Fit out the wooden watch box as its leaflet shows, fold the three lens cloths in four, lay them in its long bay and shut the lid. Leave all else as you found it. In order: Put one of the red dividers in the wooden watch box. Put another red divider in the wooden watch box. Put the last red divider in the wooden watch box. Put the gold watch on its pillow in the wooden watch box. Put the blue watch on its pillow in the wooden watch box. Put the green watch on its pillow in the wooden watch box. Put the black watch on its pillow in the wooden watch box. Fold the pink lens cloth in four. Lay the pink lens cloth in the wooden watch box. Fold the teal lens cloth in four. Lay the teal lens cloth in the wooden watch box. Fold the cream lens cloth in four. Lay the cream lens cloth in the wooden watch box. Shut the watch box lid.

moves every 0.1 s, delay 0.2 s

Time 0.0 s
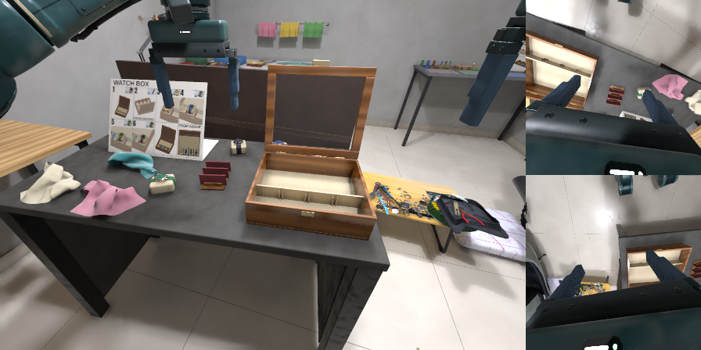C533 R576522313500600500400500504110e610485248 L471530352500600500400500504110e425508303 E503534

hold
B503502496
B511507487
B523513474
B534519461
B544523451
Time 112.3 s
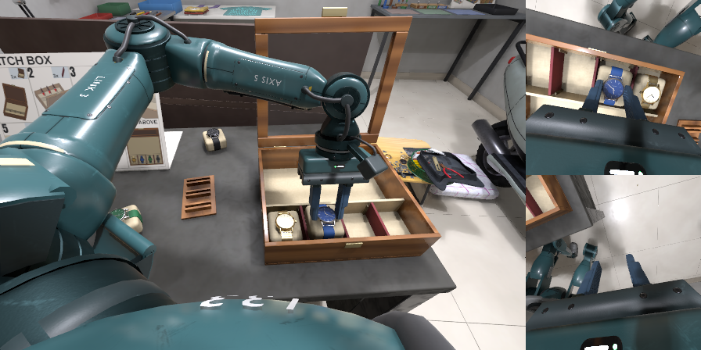C544 R605559274500600500600500496045e630524206 L530587312502596471400500493037e456525340 E532545

L500501500
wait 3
L500501500
L500502500
L500503500
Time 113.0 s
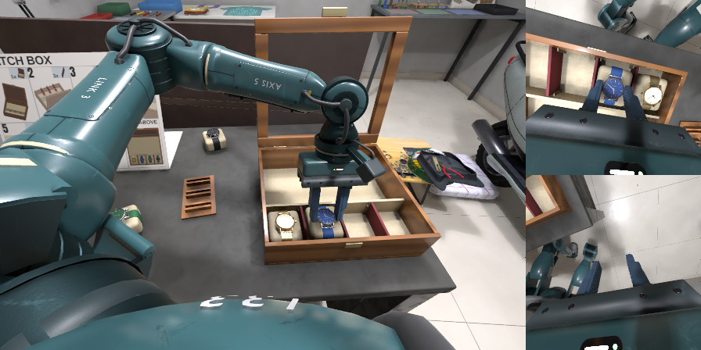C544 R605559274500600500600500496045e630524206 L530589312502596471400500493037e456526340 E532545

L500503500
L500503500
L500503500
L500503500
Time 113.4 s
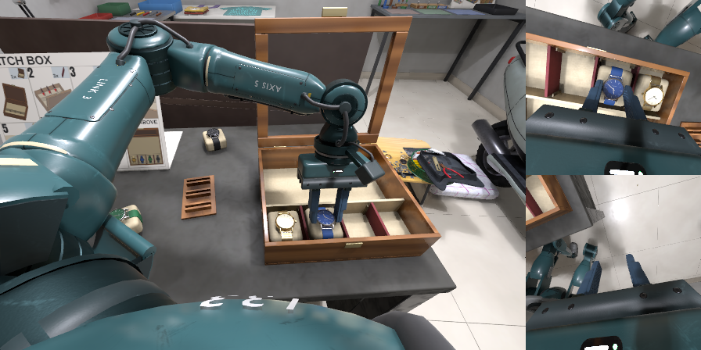C544 R605559274500600500600500496045e630524206 L530590312502596471400500493037e456527340 E532545

L500502500
L500502500
L500500500
hold
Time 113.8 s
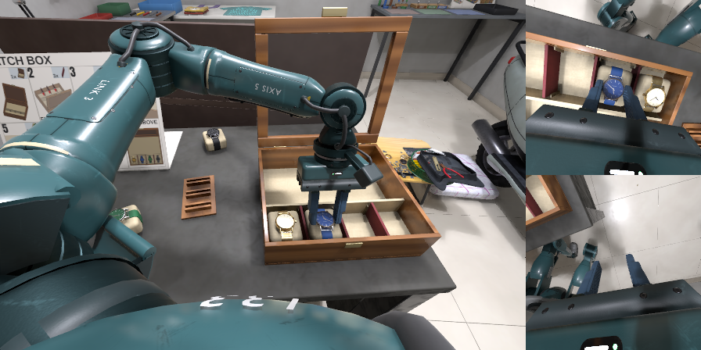C544 R605559274500600500600500496045e630524206 L530591312502596471400500493037e456527340 E532545

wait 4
L500500500500500500514
L500500500500500500508
hold
hold
hold
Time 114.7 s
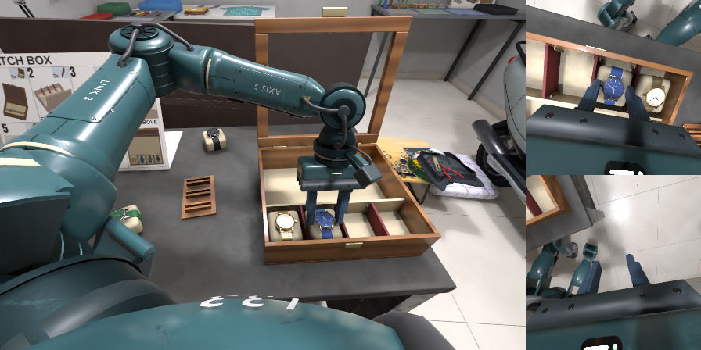C544 R605559274500600500600500496045e630524206 L530591312502596471400500493045e456527340 E532545

hold
L500489501
L499478502500499500504
L495471504501497500500
L491470504501495500500
L484477503501491501500
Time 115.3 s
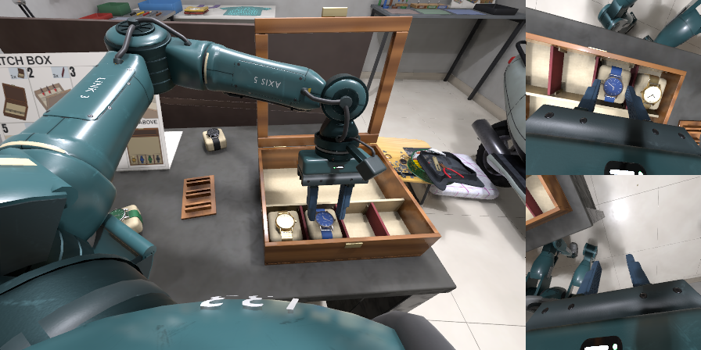C544 R605559274500600500600500496045e630524206 L530586313502596471400500492045e455525340 E532545

L477486502501487501500
L472492503502485501500
L471495502502484502500
L470496502502483502503e466494491
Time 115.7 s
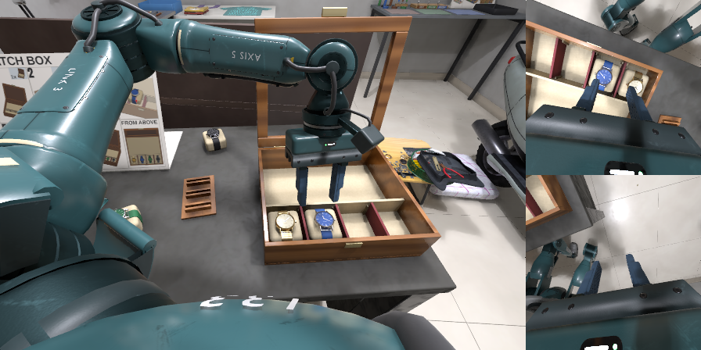C544 R605559274500600500600500496045e629524206 L523577314505596473402500479049e446521339 E532545

L470497502502483502500
L470496502502483502496
L470496502502483502497
L470496503502484502500
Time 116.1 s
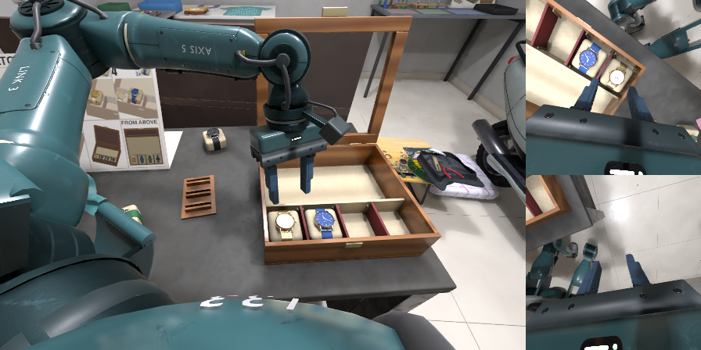C544 R605559274500600500600500496045e630524206 L510575315509597478410499456052e431519335 E532545

L470497503502484502500
L470496502502483502500
L469496502502483502500
L470496502502484501500
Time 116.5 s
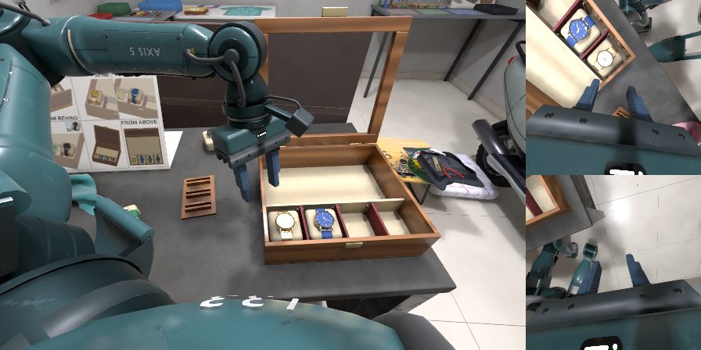C544 R605559274500600500600500496045e630524206 L497573315512598484424499435049e416521329 E532545

L470497502502484502500
L469497502502483502500
L469499502502483502504
L469501502501483503500
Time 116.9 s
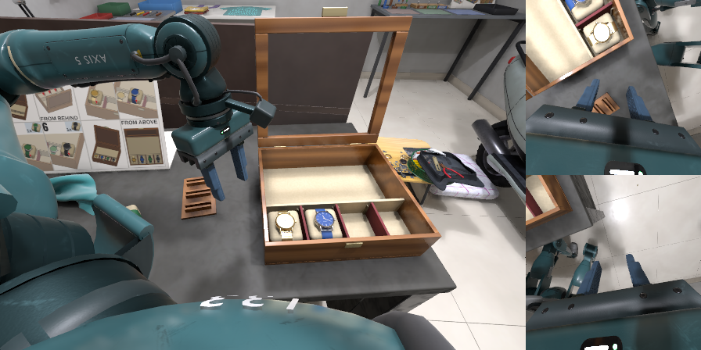C544 R605559274500600500600500496045e630524206 L484571316513599490442499418049e403526320 E532545

L469503502501483503500
L468505502500484503497
L468506501500484503500
L468506502500483503500
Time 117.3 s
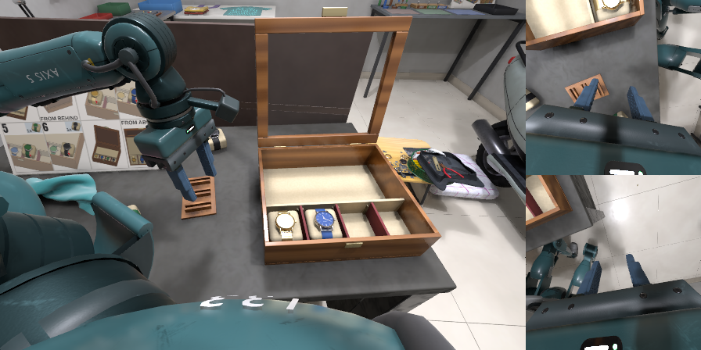C544 R605559274500600500600500496045e630524206 L471572317512599495465500406053e392534309 E532545

L468506502500483504500
L468506501500484504500e488521472
L468506501500483503500e489519469
L468506501500483503505e488511466
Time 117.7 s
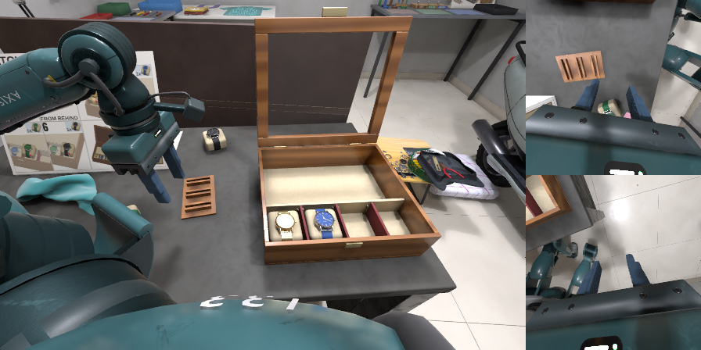C544 R605559274500600500600500496045e630524206 L457574317509600498490498401050e385542296 E532545

L468507501500483503500e489502464
L468506502500484503500e491497465
L469506501500484503497e492492465
L471508500500485503500e495491469
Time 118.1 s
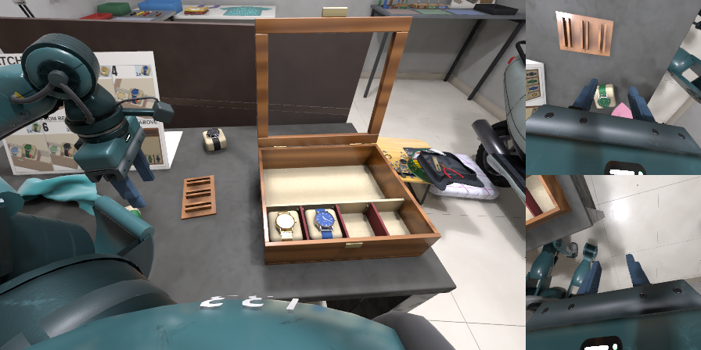C544 R605559274500600500600500496045e630524206 L443577317505600499515498401055e380547281 E532545

L474510500500486503500e495490470
L479513500500489502500e496490473
L484516499501491501500e499488477
L488516498500493500500e500491482
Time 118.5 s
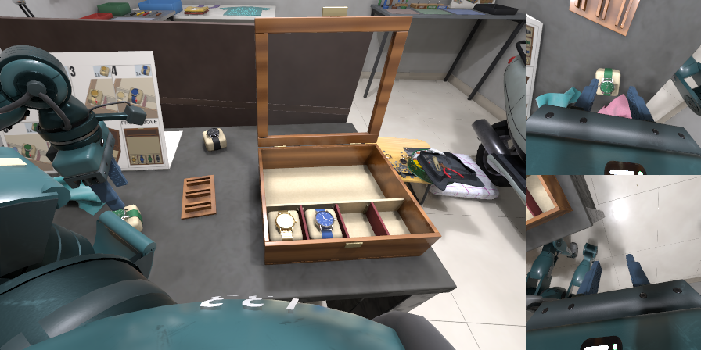C544 R605559274500600500600500496045e630524206 L431580317501600499537499407052e377544267 E532545

L490515498500494500500e500496485
L492512499500496500500
L495509499500497500500
hold
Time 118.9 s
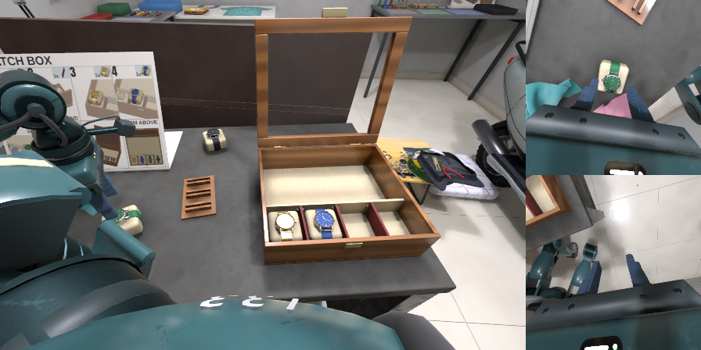C544 R605559274500600500600500496045e630524206 L425587316500600500547500412052e377540259 E532545

L499501499
hold
L500500500
L500501501500500500503
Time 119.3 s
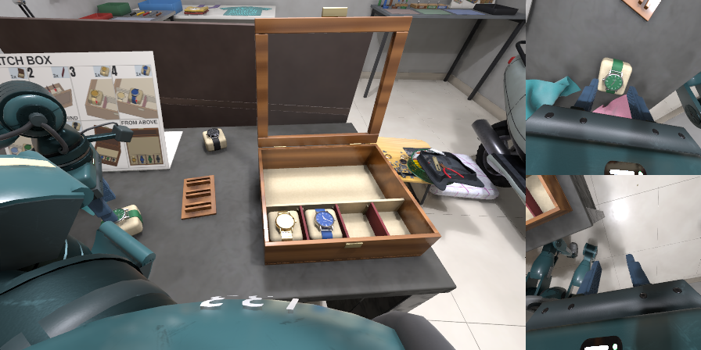C544 R605559274500600500600500496045e630524206 L423589316500600500549499413052e377540257 E532545

L501505500
L501508500500501500496
L501510499
L501510500501501500500
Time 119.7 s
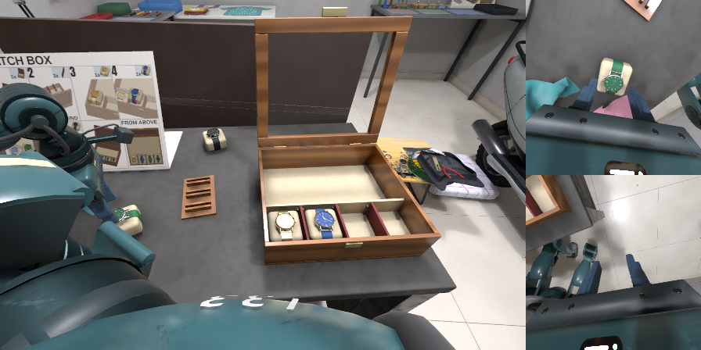C544 R605559274500600500600500496045e630524206 L424591316500600500549500413055e377540257 E532545

hold
L500501500500501500500
L500500500
hold
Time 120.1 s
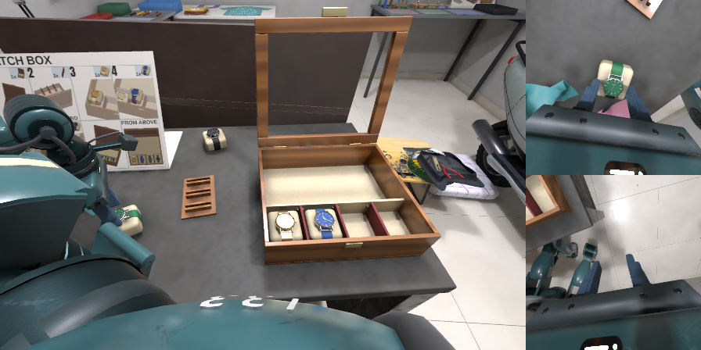C544 R605559274500600500600500496045e630524206 L424594316500600500548500412048e377540257 E532545

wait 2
L500501500
L500502500
L500503500
L500504500
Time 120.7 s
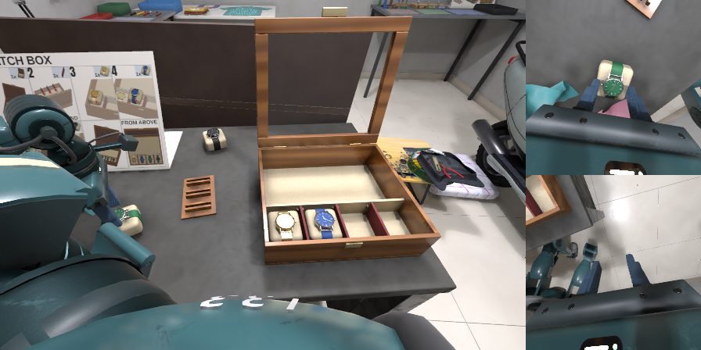C544 R605559274500600500600500496045e630524206 L424594316500600500548500412048e377540257 E532545

L500504500
L500503500
L500503500
L500503500
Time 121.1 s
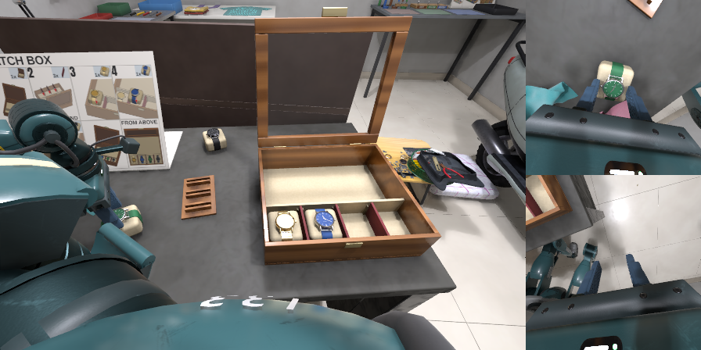C544 R605559274500600500600500496045e630524206 L424596316500600500548500412048e377539257 E532545

L500504500e500505499
L500504500e500503500
L500500500e500499500
Le500499500
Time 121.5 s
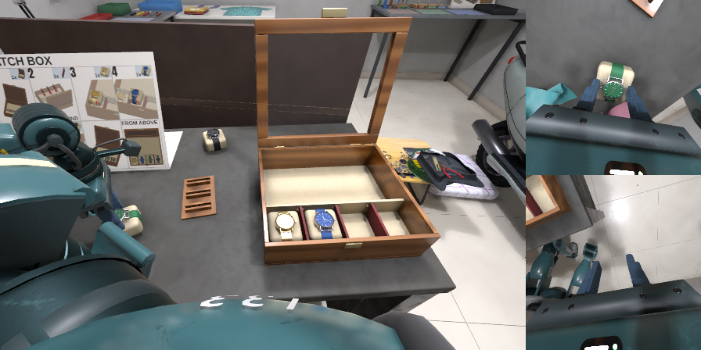C544 R605560274500600500600500496045e630524206 L424597316500600500548500412048e377541257 E532545

hold
hold
hold
hold
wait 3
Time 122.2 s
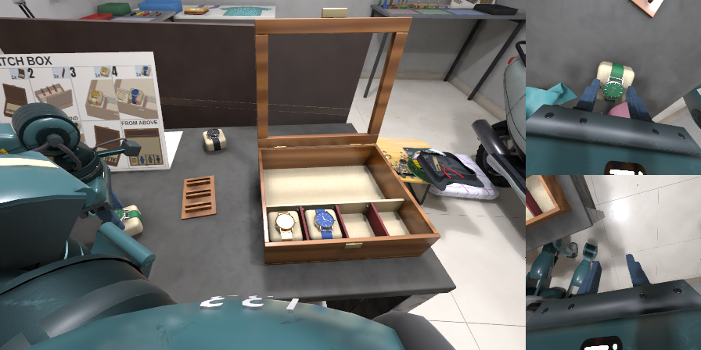C544 R605559274500600500600500496045e630524206 L424597316500600500548500412048e377540257 E532545

L500500500500500500494
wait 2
L500500500500500500494
hold
L500500500500500500494
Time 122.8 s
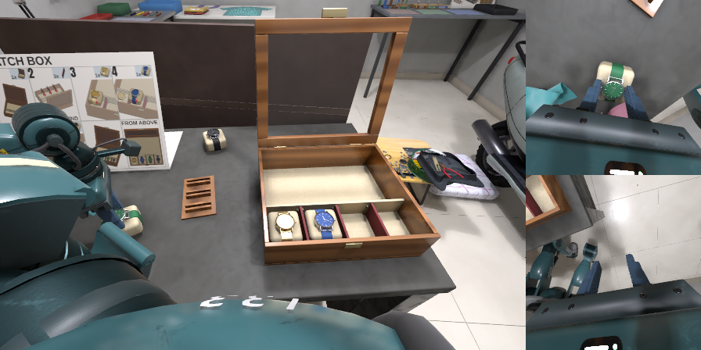C544 R605559274500600500600500496045e630524206 L424597316500600500548500412038e377540257 E532545

hold
L500500500500500500494
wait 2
L501496501
L502492501
L503487502
L505484502500501500500
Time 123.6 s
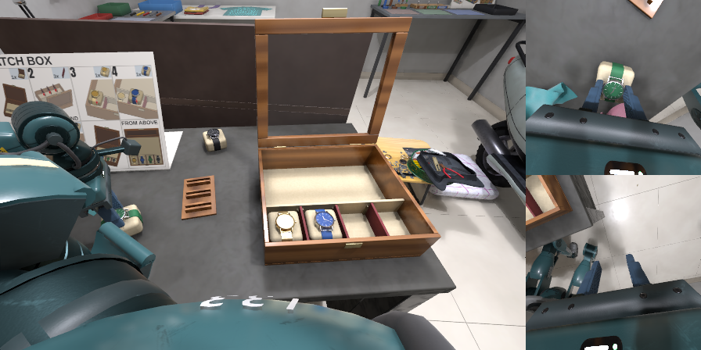C544 R605559274500600500600500496045e630524206 L424596316500600500548500412037e377540257 E532545

L511482503500504500500
L518482503500507500500
L527481503500511500500
L534480503500514500500
